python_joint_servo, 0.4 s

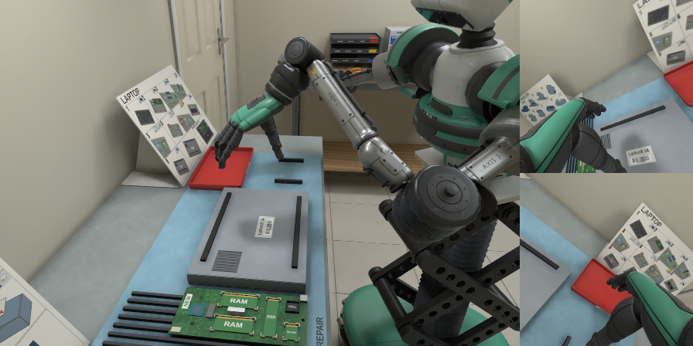R joints 64 47 -50 120 38 -99 66, 519 -168 927, 0 0 -100, 97 -23 0, 96, tips 15 -12 123, 21 106 124, 4 106 125, -13 107 122, -28 104 102. L joints 76 29 -48 106 42 -103 51, 557 87 1009, -1 0 -100, -100 0 1, 96, tips 15 12 123, 21 -106 124, 4 -106 125, -13 -107 122, -28 -104 102. Torso joints 208. Base. Camera 607 769 1330, -9 -88 -47, -99 11 -2
right.servo_j([1.113, 0.815, -0.881, 2.099, 0.668, -1.721, 1.149])
right.gripper.move(0.096)
right.move_thumb(0.015, -0.012, 0.123)
right.move_index(0.021, 0.106, 0.124)
right.move_middle(0.004, 0.106, 0.125)
right.move_ring(-0.013, 0.107, 0.122)
right.move_little(-0.028, 0.104, 0.102)
left.servo_j([1.323, 0.503, -0.837, 1.847, 0.732, -1.801, 0.895])
left.gripper.move(0.096)
left.move_thumb(0.015, 0.012, 0.123)
left.move_index(0.021, -0.106, 0.124)
left.move_middle(0.004, -0.106, 0.125)
left.move_ring(-0.013, -0.107, 0.122)
left.move_little(-0.028, -0.104, 0.102)
torso.move(0.208)
base.move(0.000, 0.000, 0.000)

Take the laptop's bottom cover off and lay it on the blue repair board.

right.servo_j([1.004, 0.709, -0.670, 2.158, 0.558, -1.856, 1.038])
left.servo_j([1.278, 0.405, -0.687, 1.897, 0.611, -1.928, 0.814])
torso.move(0.175)
